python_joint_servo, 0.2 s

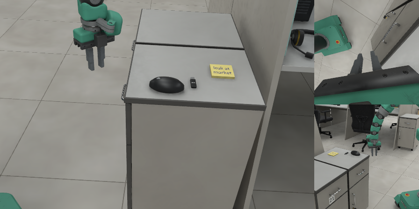R joints 23 19 -19 22 32 13 75, 579 -60 748, -3 -1 -100, 100 -5 -3, 24. Torso joints 321. Camera 115 -801 1263, 56 56 -61, 73 -68 4
arm.servo_j([0.396, 0.326, -0.323, 0.378, 0.562, 0.220, 1.313])
arm.gripper.move(0.024)
torso.move(0.321)

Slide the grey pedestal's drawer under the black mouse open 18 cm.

arm.servo_j([0.449, 0.359, -0.390, 0.329, 0.525, 0.235, 1.731])
